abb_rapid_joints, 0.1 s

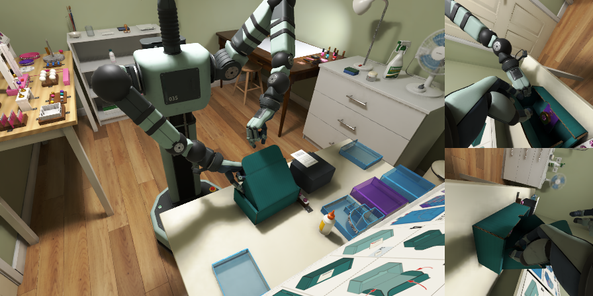R joints 116 4 32 108 -19 28 -123, 515 74 85, 78 16 -61, -19 98 1, 0, tips 12 34 104, 14 44 105, 6 37 53, -8 36 47. L joints 161 31 5 129 -7 -15 -96, 433 165 186, 32 5 -94, -14 99 0, 14, tips 13 -21 104, 13 -57 105, 6 -37 63, -8 -34 55. Torso joints 741. Base. Camera 946 -196 670, -71 31 -63, 41 91 0
T_ROB_R: MoveAbsJ [116.2,4.4,31.6,108.3,-18.7,28.2,-123.1], vmax, fine, tool0;
T_ROB_R: g_MoveTo 0.0;
T_ROB_R: Set_thumb [12.3,33.7,104.3];
T_ROB_R: Set_index [14.5,44.5,104.9];
T_ROB_R: Set_middle [5.7,37.3,52.8];
T_ROB_R: Set_ring [-8.4,35.6,47.3];
T_ROB_L: MoveAbsJ [161.0,30.8,4.8,129.0,-7.2,-14.7,-96.0], vmax, fine, tool0;
T_ROB_L: g_MoveTo 13.7;
T_ROB_L: Set_thumb [12.6,-20.8,104.0];
T_ROB_L: Set_index [12.6,-57.4,105.0];
T_ROB_L: Set_middle [5.6,-36.7,62.7];
T_ROB_L: Set_ring [-8.2,-33.8,55.4];
Set_torso [740.6];
Set_base [0.0,0.0,0.0];

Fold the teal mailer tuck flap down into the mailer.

T_ROB_R: MoveAbsJ [116.1,4.3,31.6,108.1,-18.6,28.1,-123.0], vmax, fine, tool0;
T_ROB_R: Set_thumb [13.5,45.9,100.1];
T_ROB_R: Set_index [15.8,34.0,100.6];
T_ROB_R: Set_ring [-8.4,35.7,47.2];
T_ROB_L: MoveAbsJ [155.3,27.9,9.6,120.9,-7.4,-22.5,-88.1], vmax, fine, tool0;
T_ROB_L: g_MoveTo 13.2;
T_ROB_L: Set_thumb [12.6,-20.1,103.8];
T_ROB_L: Set_index [12.6,-57.2,105.0];
T_ROB_L: Set_middle [5.5,-36.9,62.8];
T_ROB_L: Set_ring [-8.2,-33.9,54.8];
